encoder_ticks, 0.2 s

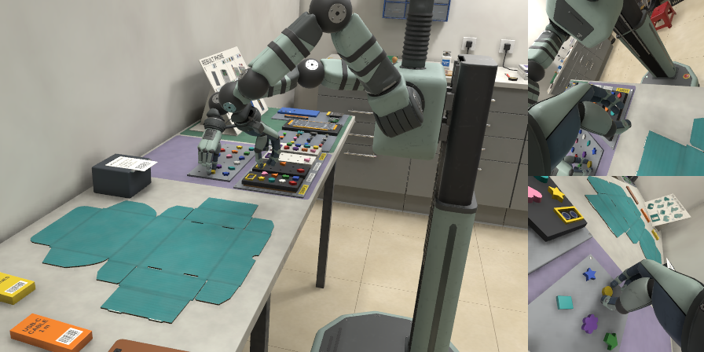R joints 96 -13 49 35 18 -50 -90, 580 127 12, 0 1 -100, 1 100 1, 11, tips 13 23 104, 12 57 106, 6 37 62, -9 34 55. L joints 150 18 -23 107 -41 -66 -115, 372 286 116, -1 0 -100, 51 86 0, 21, tips 12 -23 105, 20 -56 105, 5 -56 106, -8 -34 55. Torso joints 686. Base. Camera 48 1477 557, 25 -90 -36, -96 -28 4
3144,1895,2609,2446,2255,1482,1022,11,13,23,104,12,57,106,6,37,62,-9,34,55,3752,2252,1781,3261,1583,1294,737,21,12,-23,105,20,-56,105,5,-56,106,-8,-34,55,686,0,0,2048

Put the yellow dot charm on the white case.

3141,1894,2606,2443,2256,1480,1022,6,13,25,105,13,52,105,6,37,62,-9,34,55,3752,2253,1782,3259,1584,1294,738,21,12,-23,105,20,-56,105,5,-56,106,-8,-34,55,685,0,0,2048
